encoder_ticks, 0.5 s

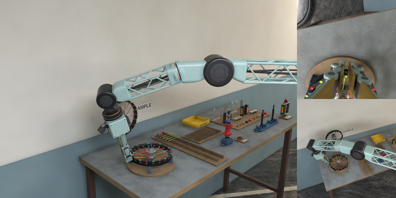R joints -7 83 26 -13 84 -20, 1066 51 74, -19 -25 -95, 51 -85 12, 10. Torso joints 260. Base. Camera 802 1319 733, 12 -95 -28, -99 -12 0
1968,2989,2347,1899,3007,1821,10,260,0,0,2048

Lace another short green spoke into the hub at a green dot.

1967,3015,2283,1900,3045,1813,9,260,0,0,2048
